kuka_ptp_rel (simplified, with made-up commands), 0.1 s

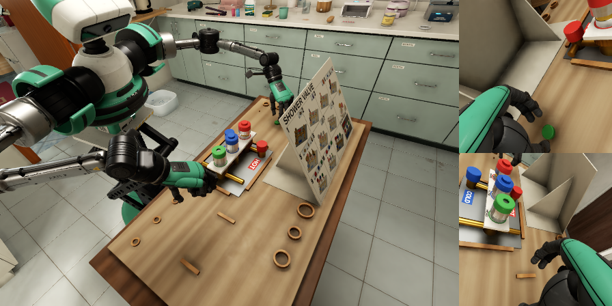R joints 124 79 -112 112 104 -54 -15, 499 -268 142, 0 0 -100, 72 70 0, 61, tips 15 9 125, 24 84 125, 6 85 125, -10 40 66, -22 39 60. L joints 88 54 -82 81 98 -52 -24, 621 237 62, 0 0 -100, -71 71 0, 36, tips 15 -21 124, 24 -72 125, 6 -72 125, -10 -40 66, -21 -39 59. Torso joints 200. Base. Camera 738 -545 604, -30 66 -69, 94 34 -8

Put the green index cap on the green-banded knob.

L: PTP_REL {A1 -1.03, A2 -0.26, A3 -0.04, A4 -0.51, A5 -0.12, A6 0.90, A7 -0.58}
L: GRIP(36.0)
